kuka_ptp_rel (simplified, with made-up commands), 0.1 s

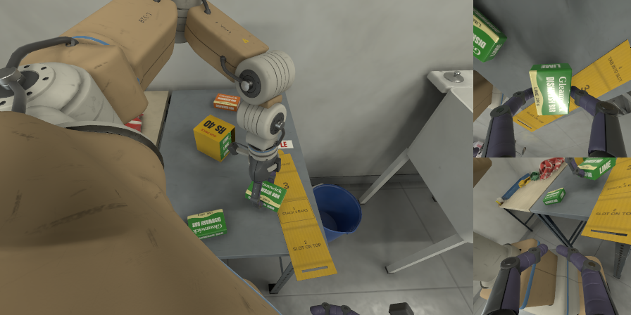R joints 30 26 -51 103 -71 6 152, 200 4 863, -38 81 -45, 83 8 -54, 13, tips 0 -15 146, 0 14 147. L joints 96 48 -113 129 -65 -11 13, 299 256 863, 6 -12 -99, 91 42 0, 52, tips 0 34 146, 0 -34 146. Torso joints 509. Base. Head 53 51. Camera 65 62 1372, 37 50 -78, 80 -60 0

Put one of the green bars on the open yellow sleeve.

R: PTP_REL {A1 0.00, A2 0.01, A3 0.02, A4 0.09, A5 -0.01, A6 -0.01, A7 0.08}
R: GRIP(13.0)
L: PTP_REL {A1 -0.04, A2 -4.60, A3 0.30, A4 -2.62, A5 -0.42, A6 -0.38, A7 11.22}
L: GRIP(36.9)
